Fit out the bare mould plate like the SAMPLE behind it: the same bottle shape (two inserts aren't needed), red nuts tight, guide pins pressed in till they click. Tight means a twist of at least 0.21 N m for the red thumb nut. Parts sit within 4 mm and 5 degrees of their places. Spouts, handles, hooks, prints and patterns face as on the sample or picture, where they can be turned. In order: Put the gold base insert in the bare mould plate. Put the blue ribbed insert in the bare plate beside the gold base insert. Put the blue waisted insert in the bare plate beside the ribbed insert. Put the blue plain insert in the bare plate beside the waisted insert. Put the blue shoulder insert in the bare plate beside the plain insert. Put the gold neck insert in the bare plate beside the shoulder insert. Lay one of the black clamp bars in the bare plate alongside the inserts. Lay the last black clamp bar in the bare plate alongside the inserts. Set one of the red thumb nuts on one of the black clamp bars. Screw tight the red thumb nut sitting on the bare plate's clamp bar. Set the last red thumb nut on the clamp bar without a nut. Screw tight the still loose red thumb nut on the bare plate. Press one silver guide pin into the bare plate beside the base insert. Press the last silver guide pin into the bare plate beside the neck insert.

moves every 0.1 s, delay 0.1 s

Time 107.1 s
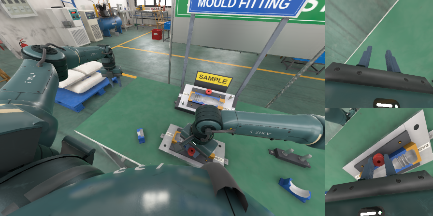C546 R530610295501600501433500574027e600547273 L423604401500600501599500511037e415534327 E524546

hold
hold
hold
R500500500500498500512
hold
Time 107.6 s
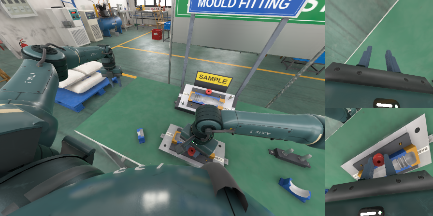C546 R530610295501600501427500568027e600547273 L423604401500600501599500511037e415534327 E524546

hold
hold
R500497500 L500497497500501500517
R500492500 L501492489500503500500
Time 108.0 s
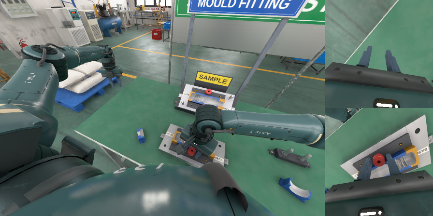C546 R530610295501600501426500567039e600547273 L423604400500600501599500510043e415534327 E524546

R500486500 L501485478500507500500
R500480499 L503478466500512500500
R500478499 L504472457500516500500
R500482500 L504469451500519500500
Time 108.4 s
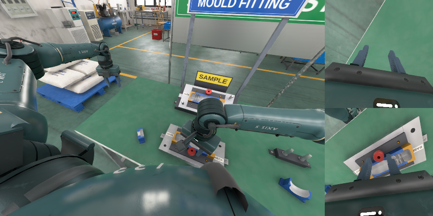C546 R530602295501600501426500567039e601543273 L424595387500600501600500494054e400528317 E524546

R500488500 L504469450499520500500
L504470452499518500500
L504474459499515500500
L503480469499510500500
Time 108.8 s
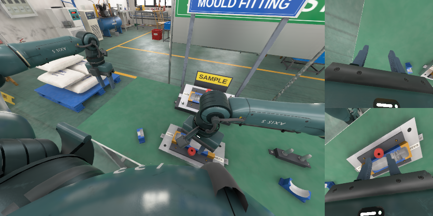C546 R530599295501600501426500567039e601541273 L426582367500600502595500468054e386531303 E524546

L502488481499506500500
L500495491
hold
L500500500
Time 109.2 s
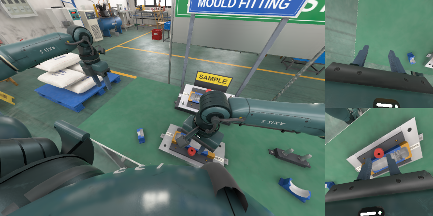C546 R530599295501600501426500567039e601541273 L427579362501600501593500463054e384532300 E524546

hold
B500500498
B500499492
B501498481
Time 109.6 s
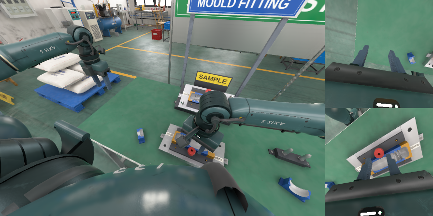C546 R530599295501600501426500567039e601541273 L427579362501600501593500463054e384532300 E524546

B501497469
B501497458
B501496449
B501495440
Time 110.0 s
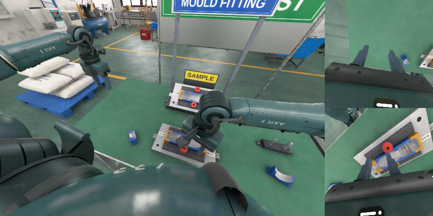C546 R530599295501600501426500567039e601541273 L427579362501600501593500463054e384532300 E524546

B501494433
B502493428
B502493424
B501493422
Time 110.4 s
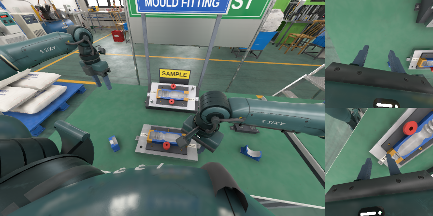C546 R530599295501600501426500567039e601541273 L427579362501600501593500463054e384532300 E524546

B501494422
B502494424
B502494427
B501494431
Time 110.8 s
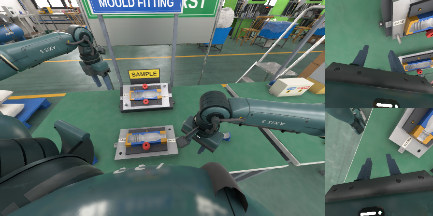C546 R530599295501600501426500567039e601541273 L427579362500600501593500463054e384532300 E524546

B501494438
B501495446
B501496456
B501497466
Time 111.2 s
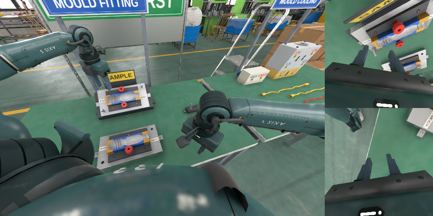C546 R530599295501600501426500567039e601541273 L427579362500600501593500463054e384532300 E524546

B501498477
B500499488
hold
hold
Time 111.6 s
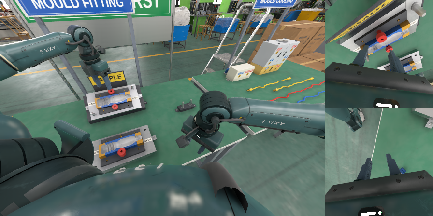C546 R530599295501600501426500567039e601541273 L427579362500600501593500463054e384532300 E524546

hold
hold
R502500500 L501499501500499500500
R511500500500501500500 L503493506500496500500
